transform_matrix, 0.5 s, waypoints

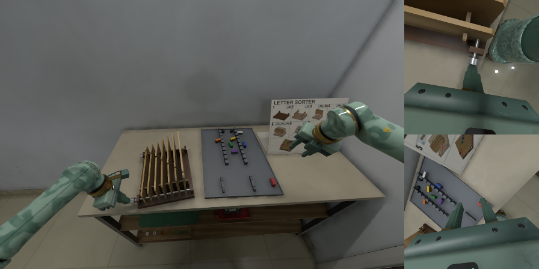R 506 -373 992, 35 0 -94, -60 -77 -22, 40. L 381 304 828, 5 -26 -96, -98 -20 0, 0. Base. Head 0 42. Camera 143 0 1399, 74 0 -67, 0 -100 0
right matrix: 0.722 -0.599 0.346 0.506 -0.639 -0.769 0.004 -0.373 0.264 -0.224 -0.938 0.992; gripper: 0.040
left matrix: 0.192 -0.980 0.050 0.381 -0.946 -0.198 -0.258 0.304 0.262 0.002 -0.965 0.828; gripper: 0.000
base: 0.000 0.000 0.000
head: 0.001 0.734

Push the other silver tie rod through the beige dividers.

left matrix: 0.191 -0.980 0.049 0.383 -0.946 -0.198 -0.258 0.293 0.262 0.003 -0.965 0.828
base: 0.000 0.000 0.001
head: 0.002 0.736
